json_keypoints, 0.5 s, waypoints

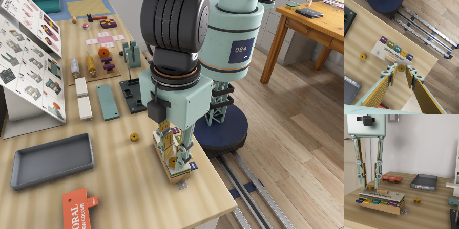R 617 -558 91, 0 0 -100, 91 42 0, 33. Camera 933 -697 552, -68 28 -68, 38 93 1
{"arm": {"points": [617.0, -558.7, 211.2, 592.9, -569.5, 91.1, 641.1, -547.0, 91.2]}}

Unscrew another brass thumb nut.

{"arm": {"points": [617.2, -557.5, 211.5, 592.5, -548.0, 91.5, 641.7, -568.0, 91.6]}}
